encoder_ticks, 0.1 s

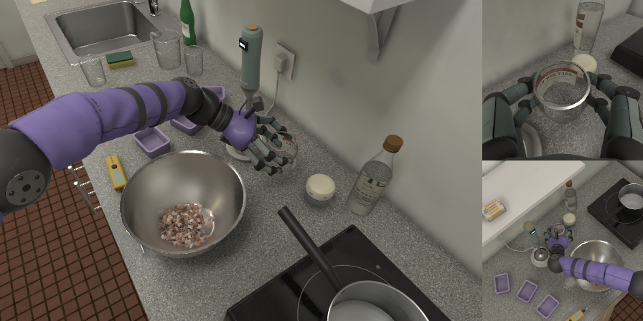R joints -59 74 0 39 115 -58 8, 629 560 927, 84 -10 -53, -11 -99 0, 57, tips 19 -37 146, 18 37 146, -18 40 146, -18 -40 146. Torso joints 541. Camera 518 82 1432, 3 67 -75, 100 -2 2
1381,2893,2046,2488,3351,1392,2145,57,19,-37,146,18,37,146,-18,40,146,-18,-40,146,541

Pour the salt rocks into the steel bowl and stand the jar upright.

1380,2920,2044,2478,3341,1401,2163,43,19,-9,139,18,-4,132,-18,-2,132,-18,1,133,541
